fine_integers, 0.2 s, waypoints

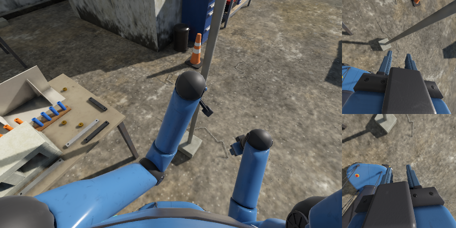R 389 -311 140, 23 -7 -97, 27 -95 14, 40. L 530 -79 381, 62 -14 -77, 27 -88 38, 38. Base. Head 0 54. Camera 103 2 830, 58 0 -81, 0 -100 0
38853,-31078,13978,29835,4438,3393,4003,53023,-7892,38068,26579,5630,8952,3803,0,0,0,9,9480

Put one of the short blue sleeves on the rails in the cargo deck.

38896,-31137,13945,29847,4437,3387,4003,53060,-7983,37998,26590,5626,8953,3803,557,8148,-879,-56,9433
